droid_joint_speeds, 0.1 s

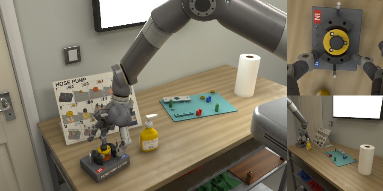R joints -60 56 -24 91 43 48 -28, 477 475 904, -8 26 -96, 96 30 0, 64, tips 0 -45 176, 30 95 176, 0 43 178, -30 95 176. Torso joints 877. Base. Camera -308 716 1535, 80 -38 -46, -44 -90 -1

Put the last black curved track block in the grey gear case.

[-0.02, -0.08, -0.03, 0.03, -0.07, 0.05, 0.03, 0.54, 0.000, 0.000, 0.000, 0.000, 0.046, -0.030, 0.000, 0.000, 0.000, 0.000, 0.060, -0.039, 0.000, 0.000, 0.000, 0.00]
